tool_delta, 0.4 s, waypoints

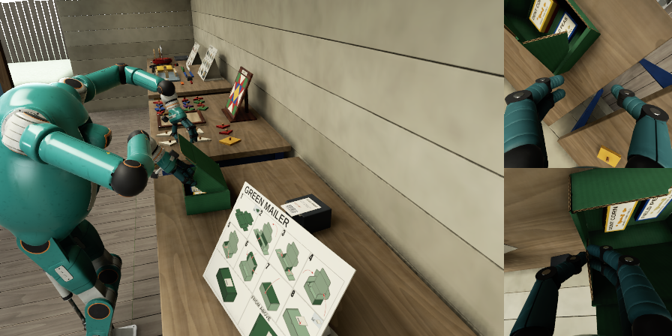R -229 589 1170, 68 72 13, -14 -5 99, 0, tips 0 -7 145, 12 6 146, -12 8 146. L -301 556 1490, 31 92 -25, -76 39 51, 69, tips 0 44 145, 12 -43 146, -12 -42 147. Base. Camera 1500, -1 42 91, 100 3 0

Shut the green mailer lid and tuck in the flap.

R500500500500500500500t500525485i500480490m500478488 L483491504497513442518t500508500i500493500m500492500 B500500500
